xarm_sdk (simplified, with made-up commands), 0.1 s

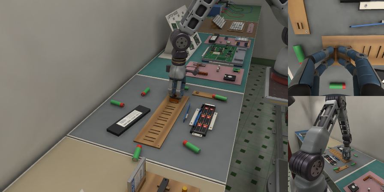R 740 240 27, 0 0 -100, -2 100 0, 11, tips 18 -13 147, 18 13 146, -18 13 146, -18 -13 146. Base. Camera 459 1222 583, 36 -80 -49, -91 -41 0
arm.set_servo_cartesian([740.0, 240.3, 27.2, -179.9, -0.3, -178.9])
arm.set_gripper_position(72)
arm.move_thumb(18.4, -13.2, 146.7)
arm.move_index(18.4, 13.4, 146.5)
arm.move_middle(-18.4, 13.4, 146.5)
arm.move_ring(-18.4, -13.5, 146.3)
base.move(0.0, 0.0, 0.0)

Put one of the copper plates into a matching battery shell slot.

arm.set_servo_cartesian([740.1, 240.3, 27.3, -179.9, -0.2, -178.9])
arm.set_gripper_position(44)
arm.move_thumb(18.4, -9.7, 146.7)
arm.move_index(18.4, 10.5, 146.5)
arm.move_middle(-18.4, 10.5, 146.5)
arm.move_ring(-18.4, -11.2, 146.3)
base.move(0.0, 0.1, 0.0)
